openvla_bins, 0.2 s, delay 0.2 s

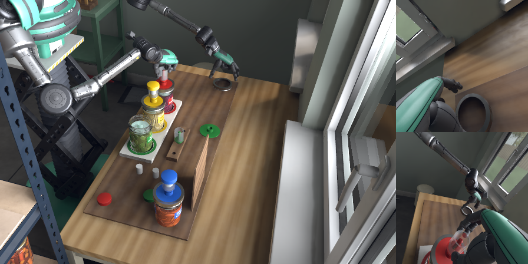R -136 -237 1424, -11 56 82, 70 -54 46, 35, tips 14 22 124, 24 72 125, 6 71 126, -10 43 56, -22 42 51. L 117 -255 1688, -7 75 65, -100 -5 -5, 96, tips 15 12 123, 24 -105 124, 6 -106 126, -10 -40 66, -22 -39 59. Base. Camera 963, 7 -75 -65

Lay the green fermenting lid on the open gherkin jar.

141 131 119 125 133 131 102 129 129 128 128 127 128 128 128 128 128 126 130 128 127 133 128 128 128 128 128 128 255 128 128 128 128 128 128 128 128 128 128 128 128 128 128 128 128 128 128
